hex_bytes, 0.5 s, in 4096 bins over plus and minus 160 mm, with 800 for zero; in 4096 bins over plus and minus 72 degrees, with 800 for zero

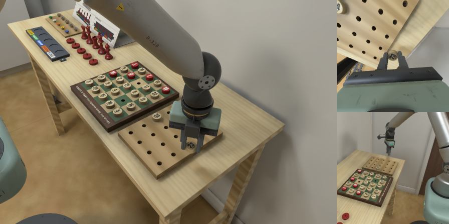R 77 509 430, 1 100 0, 97 -1 -24, 27. Camera 588, 2 68 74, 100 -4 0

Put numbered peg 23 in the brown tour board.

B1E35F7F6803800BB6FFD
